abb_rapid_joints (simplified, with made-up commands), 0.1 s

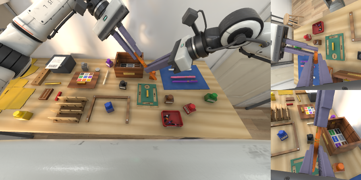R joints 86 57 -77 125 -89 54 4, 440 -58 182, 30 64 -71, 91 -42 0, 12. L joints 84 24 -62 75 -62 92 -125, 466 -5 232, -30 -64 -71, -8 76 -65, 13. Torso joints 298. Base. Head 0 56. Camera 141 0 455, 56 0 -83, 0 -100 0
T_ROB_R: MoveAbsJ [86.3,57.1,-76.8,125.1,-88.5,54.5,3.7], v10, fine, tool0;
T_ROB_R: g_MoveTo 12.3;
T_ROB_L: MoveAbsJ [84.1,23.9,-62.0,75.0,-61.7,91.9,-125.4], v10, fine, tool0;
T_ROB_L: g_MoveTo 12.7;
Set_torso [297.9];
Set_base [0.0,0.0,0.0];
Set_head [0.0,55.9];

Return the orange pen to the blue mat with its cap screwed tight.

T_ROB_R: MoveAbsJ [86.1,57.2,-76.8,124.9,-88.3,54.3,3.3], v10, fine, tool0;
T_ROB_R: g_MoveTo 0.2;
T_ROB_L: MoveAbsJ [84.1,23.9,-62.0,74.9,-61.7,91.9,-125.5], v10, fine, tool0;
T_ROB_L: g_MoveTo 28.7;
Set_head [-0.1,55.9];
